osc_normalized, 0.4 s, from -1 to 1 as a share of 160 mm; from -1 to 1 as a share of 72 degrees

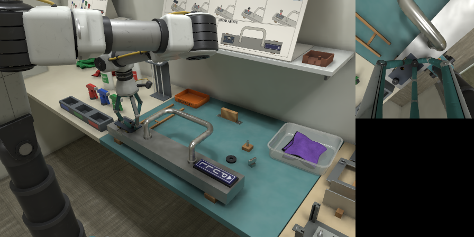R 403 9 88, 0 0 -100, -98 -21 0, 14, tips 0 -14 198, 12 7 198, -11 6 198. Base. Camera -146 -763 672, 61 59 -52, 66 -75 -8

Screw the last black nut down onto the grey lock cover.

[0.001, 0.002, 0.000, 0.004, 0.000, -0.622, 0.75, 0.000, -0.007, 0.001, 0.000, 0.000, 0.000, 0.002, 0.008, 0.000, 0.000, 0.000, 0.000]
